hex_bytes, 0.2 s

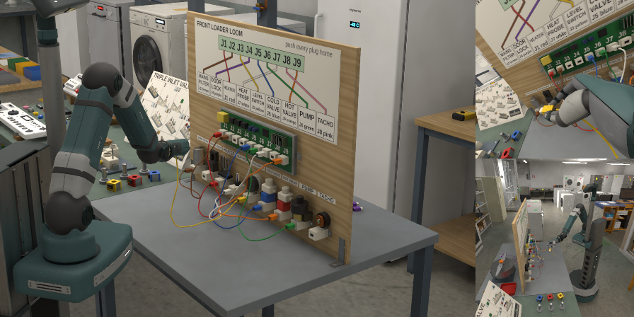R -217 744 2229, -30 38 87, 95 0 33, 4, tips 15 34 124, 15 61 125, 6 44 63. Base. Camera 995, 0 33 94, 100 1 0

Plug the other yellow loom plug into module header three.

800800800800800800FFF8008008008008008008008008007918017D0
